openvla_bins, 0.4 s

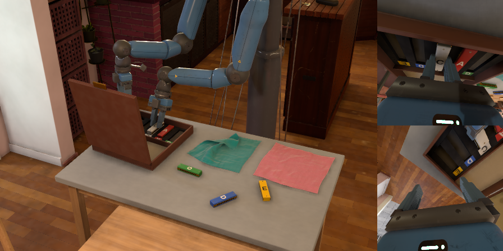R -284 -129 2063, -2 87 50, 41 46 -78, 94. L -144 -5 2059, -20 96 18, 86 26 -44, 25. Base. Camera 1875, -2 -86 -52

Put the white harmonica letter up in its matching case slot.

128 128 128 128 128 128 255 127 131 129 128 129 127 0 128 128 128
